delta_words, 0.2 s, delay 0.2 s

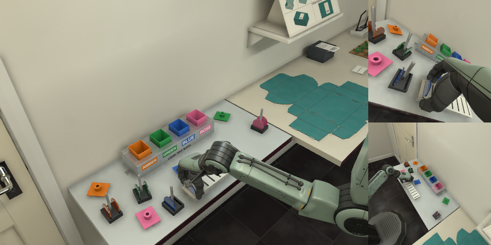R -2 800 668, 0 100 0, -51 0 86, 63, tips 20 15 149, 30 97 150, 8 97 150, -13 49 80. Base. Camera 843, -2 62 79, 100 4 0

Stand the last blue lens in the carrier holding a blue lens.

R right 0 close 25t500514499i500487500m500487500r500500500 B500500500
